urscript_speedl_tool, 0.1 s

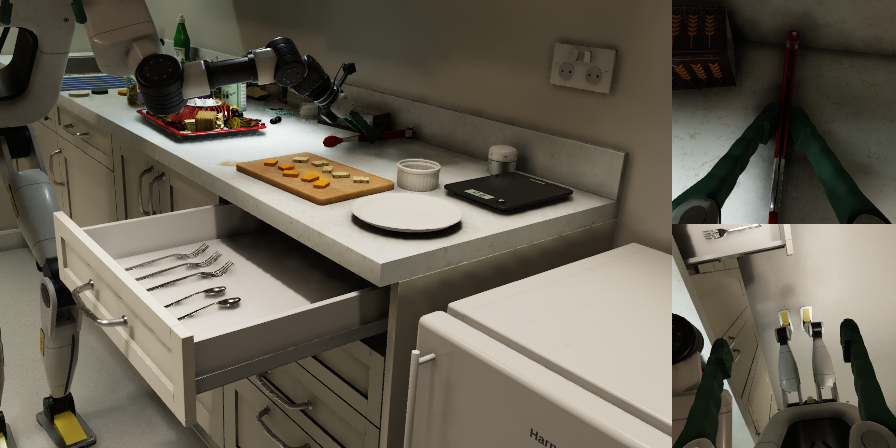R -553 113 1409, 0 100 0, -81 0 -59, 124. L 103 403 1791, 67 64 38, 50 0 -87, 10. Camera 1339, 1 34 94, 100 -4 0

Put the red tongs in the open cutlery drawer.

speedl(in_tool([0.000, 0.000, 0.000, 0.00, 0.00, 0.00]), a=5) # right
rq_move(0) # right
speedl(in_tool([0.046, 0.012, -0.081, 0.00, 0.00, 0.00]), a=5) # left
rq_move(245) # left
